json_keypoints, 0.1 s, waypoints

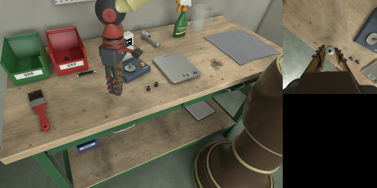R 738 290 95, 0 0 -100, 0 -100 0, 34. Camera 493 727 555, 23 -67 -71, -94 -35 3
{"arm": {"points": [737.7, 289.9, 214.7, 737.7, 317.5, 94.8, 737.8, 263.2, 94.6]}}

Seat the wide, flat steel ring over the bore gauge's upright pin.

{"arm": {"points": [758.1, 155.7, 252.1, 758.0, 176.8, 132.0, 758.0, 134.3, 132.1]}}
